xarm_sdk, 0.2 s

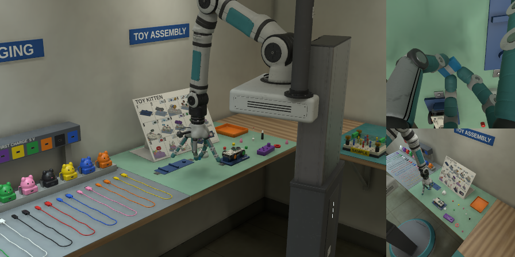R 444 -95 65, 0 0 -100, 26 -97 0, 19, tips 0 -17 147, 100 -32 140, 10 14 147, -10 14 146, -98 -32 141. Base. Camera -467 1634 811, 45 -84 -30, -88 -48 0
arm.set_servo_cartesian([444.3, -94.8, 64.9, -180.0, -0.2, 15.2])
arm.set_gripper_position(102)
arm.move_thumb(0.0, -17.5, 146.6)
arm.move_index(99.9, -32.1, 140.1)
arm.move_middle(10.0, 14.2, 147.0)
arm.move_ring(-10.1, 14.5, 146.2)
arm.move_little(-98.3, -31.7, 141.2)
base.move(0.0, 0.0, 0.0)

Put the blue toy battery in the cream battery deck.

arm.set_servo_cartesian([432.2, -115.4, 78.6, -180.1, 0.1, -3.4])
arm.set_gripper_position(21)
arm.move_thumb(0.0, -10.0, 143.0)
arm.move_index(100.1, -32.2, 140.2)
arm.move_middle(7.1, 7.9, 143.9)
arm.move_ring(-7.7, 10.1, 143.7)
arm.move_little(-100.8, -32.5, 139.8)
base.move(0.1, 0.2, 0.0)
